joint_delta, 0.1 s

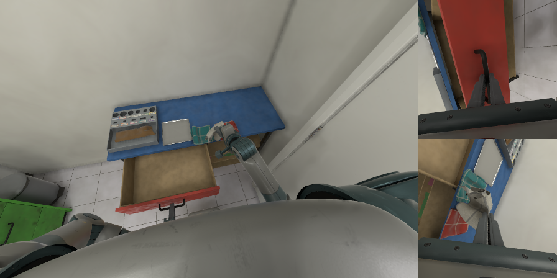R joints -6 14 -19 129 -1 -64 97, 553 -150 976, 81 17 -56, 52 24 82, 4. L joints 22 25 -127 93 -40 -97 -138, 275 164 693, 83 3 -56, -56 -1 -83, 12. Torso joints 897. Base. Head -12 58. Camera 123 -13 1607, 51 -11 -85, -21 -98 0

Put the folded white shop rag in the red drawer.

R499501500501500501500502 L489498494506494491497488 B500500500
